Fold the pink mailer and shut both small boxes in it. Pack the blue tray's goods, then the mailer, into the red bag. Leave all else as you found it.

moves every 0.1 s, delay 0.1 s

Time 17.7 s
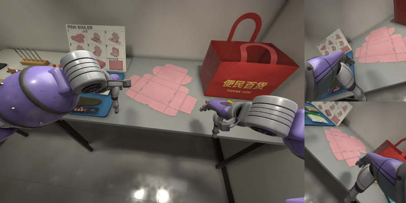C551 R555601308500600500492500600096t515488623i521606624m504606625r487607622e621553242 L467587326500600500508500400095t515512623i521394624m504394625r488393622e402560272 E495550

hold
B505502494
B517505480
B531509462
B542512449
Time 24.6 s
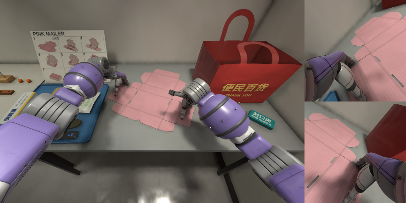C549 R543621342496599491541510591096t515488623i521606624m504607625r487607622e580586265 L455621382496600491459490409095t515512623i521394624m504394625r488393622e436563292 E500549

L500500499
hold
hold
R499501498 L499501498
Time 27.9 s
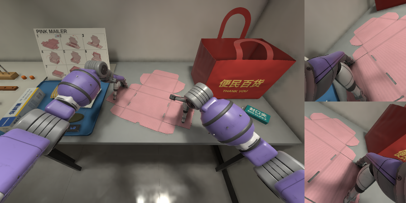C549 R543622337497600492537509592096t515488623i521606624m505612624r487607622e583587261 L455622373496600492462491408095t515512623i521393624m504388624r488393622e427572284 E500549

R502502491498496501500m498493501 L499502477498496500500m500506501
R502502491498496500500 L499503477498496500500i500501500m500506501
R502502491499496500500m499494502 L499503478499496500500
R502502490499496501500m500494502 L499503477499496500500m501505501
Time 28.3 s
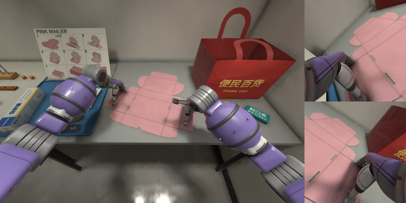C549 R544622333497600491532509594096t515488623i521606624m504609624r487607622e586587258 L454621364496600491468491406095t515512623i521394624m504392625r488393622e421577277 E500549

R502502490499496501500 L500502477498496500500
R502502491498496500500 L500502478498496500500m501505502
R502502491498496500500m500494501 L499502478498496500500i501501501
R502503491499497501500 L499503477498496500500
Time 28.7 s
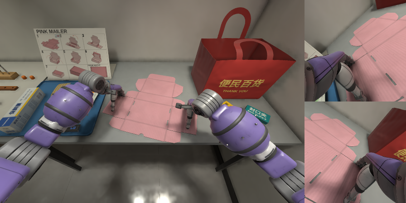C549 R545621329498600491526509596096t515488623i521606624m504607625r487607622e590586255 L454621355497600491474491404095t515512623i521395624m504394625r488393622e416581269 E500549

R502503490499496501500m500495501 L500503477498496500500i500500501
R503502490498496500500 L499503477498496500500m500504501
R502502491498496500500 L499503477498496500500
R502503491498496500500 L499503477498496500500i500499499
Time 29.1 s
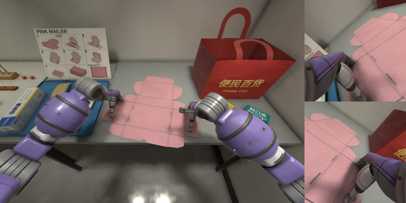C549 R546621326498600491521509597096t515488623i521606624m504606625r487607622e593586252 L454621345498600491479491403095t515512623i521395625m504394626r488393622e411584262 E500549

R502503490499496500500 L500503478498496500500m500503500
R502502490499496501500m500496501 L499503478498496500500e491501487
R503502491498496501500 L499503477498496500500i500496499
R502502491498496500500 L500503477498496501500
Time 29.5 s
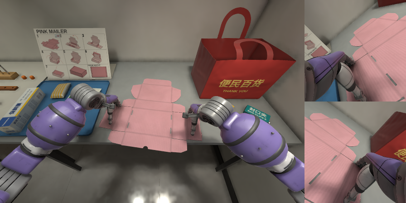C549 R547621322499600491515509599096t515488623i521606624m504606625r487607622e596584248 L454621336499600491485491402095t515512623i521397625m504395625r488393622e408585256 E500549

R502502490498496500500 L500503478498496500500i500496498
R502502490499496500500 L499502478498496500500i500497499m499503501
R502503491499496500500 L499502477498496500500i500497499
R503502491498496500500 L499503477498496500500
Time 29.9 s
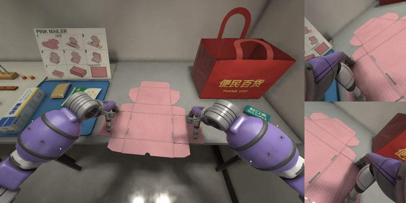C549 R548621318499600491508509599096t515488623i521606624m504606625r487607622e599583245 L453621326499600491491491401095t515512623i521395625m504394625r488393622e405586249 E500549

R503502490498496500500 L499503477499496500500
R502503491499497500500 L499503479498496500500i500501500
R501503491499498501500 L500502483498497500500i500502501
R501502493498498501500 L500502488498498500500
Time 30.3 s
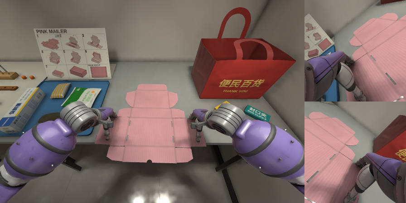C549 R549621315500600491503509600096t515488623i521606624m504606625r487607622e602581242 L453621317500600491497491400095t515512623i521393624m504393625r488393622e402587243 E500549

R501502496498499500500m500496501 Lm500504501
hold
hold
R496483508499500500500e498496514 L500491500501504499500t500498501i500503501m500505500r500503500
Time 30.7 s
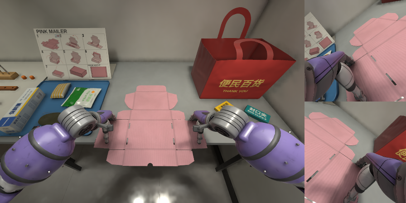C549 R549621313500600491501509600096t515488623i521606624m504607625r487607622e604580241 L453621314500600491499491400095t515512623i521394624m504393625r488393622e401587241 E500549

R492466519501500500500e493495526 L500480500503508498500t500492501i500508501m500509500r500508500
R482472531504499500500m500501500e483503532 L499481500505512497500t500488501i500513501m500511500r500512500
R473490538506498501500m500503499 L499490497506514496500t500487501i500512500m500512500r500512500
R470499542507498501500m500503499 L499495496506515496500i500511500m500512500r500512500
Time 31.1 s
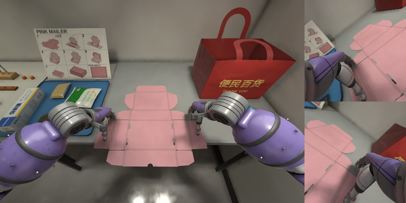C549 R545612321500600493501507600096t515488623i521606624m504603626r487607622e600580250 L453615314502600495487495401087t515506624i521403626m504403625r488401622e397583240 E500549

R469502543508498500500 L500495496507515496500i500512500m500512500r500512500
R469503543508498500500m500501500 L500497496507515496500t500497498i500512500m500512500r500512500
R468503543509498500500 L499498495507516496500t500492499i500505500m500505500r500505500
R469503542509498500500 L499498495507515496500t500489500i500504500m500505500r500505500
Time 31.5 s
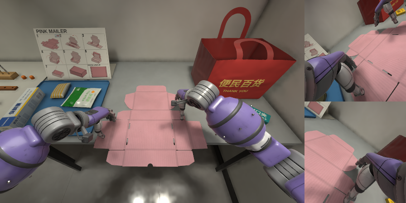C549 R532612340500600503497497600096t515488623i521606624m504606625r487607622e586584263 L453613313507600504465507407061t515496625i521419626m504419626r488417622e390576234 E500549

R468504544509498501500 L499498494508515496500t500498500m500502500
R469504545509498501500e468495522 L499499495507515495500t500488499i500510499m500506499
R473504545508498500500 L499499495507515495500t500497500i500501500m500501500
R482506547506499500500 L499500495507515496500t500497500i500501500
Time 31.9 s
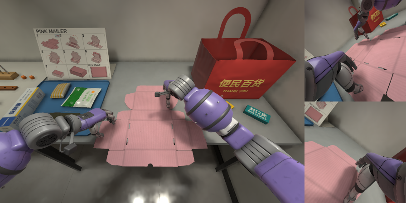C549 R518614359499599515494485599096t515488623i521606624m504606625r487607622e571584273 L453612311515598513445519419047t515487624i521425625m504424625r488422622e383567229 E500549

R490508550 L499500494507515496500i500496500
R497508551502500501500 L499500493507515496500
R500508549 L499502493506514496500
R501506533 L499507487505511497500
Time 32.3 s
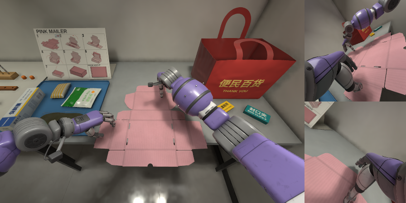C549 R513617381499598519493481598096t515488623i521606624m504606625r487607622e556576284 L453612308525595519430531436044t515484624i521424625m504424625r488422622e378556229 E500549

R501502512 L499514478504508498500
L500513480503505498500
R501500500501500500500 L501506491
L500501498500501500500
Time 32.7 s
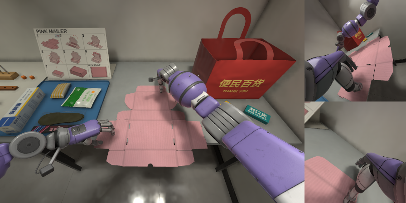C549 R513618389498598520493480598096t515488623i521606624m504606625r487607622e549570289 L453616301531593521424537447044t515484624i521423625m504424625r488422622e376552227 E500549

L500500500
hold
Rt509505502i500504499m500501500
Rt540529500i502515493m500511498r500505499
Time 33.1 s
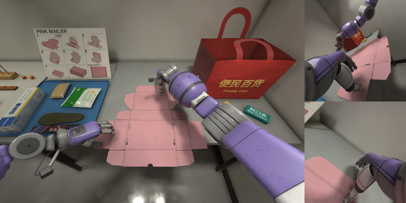C549 R513618389498598521493479598096t515488623i521606624m504606625r487607622e550570289 L453617301531593521423537448044t515484624i521423625m504424625r488422622e376552227 E500549

Rt558560485i503524486m500521495r498515494
Rt546583465i505529479m500539482r497523488
Rt504585453i504524479r496525484
Rt482557466i503515485m501520485
